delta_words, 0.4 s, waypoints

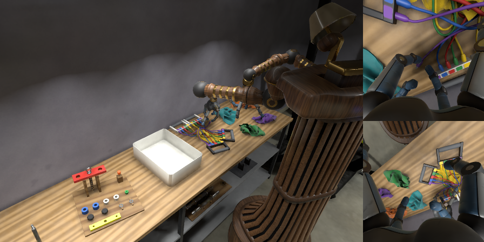R 483 877 1520, 1 100 0, -83 1 55, 163, tips 0 -148 155, 79 1 179, 0 35 132, -80 0 179. L 302 1109 1766, -4 100 -5, -51 -6 -86, 163, tips 0 148 155, 20 0 179, 0 -34 132, -19 0 179. Base. Camera 1170, 3 54 84, 100 -5 0

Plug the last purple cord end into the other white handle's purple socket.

R left 73 down 145 away 2 ccw 3 tipleft 1 close 1t500500500i501501500m500500500r500500500 L right 0 open 1t500500500i500500500m500501500r500500500 B500500500
